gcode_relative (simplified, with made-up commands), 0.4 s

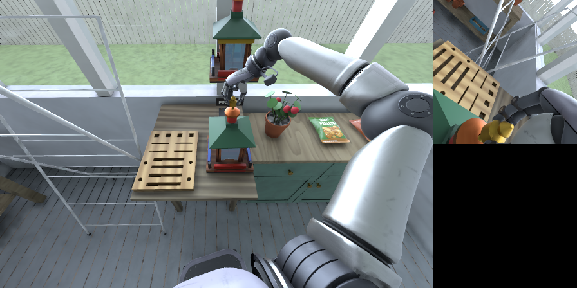R 549 -199 1107, -3 2 -100, 50 87 0, 19, tips 13 23 104, 20 55 106, 5 54 105, -8 36 47. Base. Head -15 51. Camera 125 -22 1438, 61 -17 -78, -27 -96 0

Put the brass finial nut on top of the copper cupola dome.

G91 G1 X-0.2 Y0.4 Z-5.4 A0.4 B-0.2 C0.1 S4.0
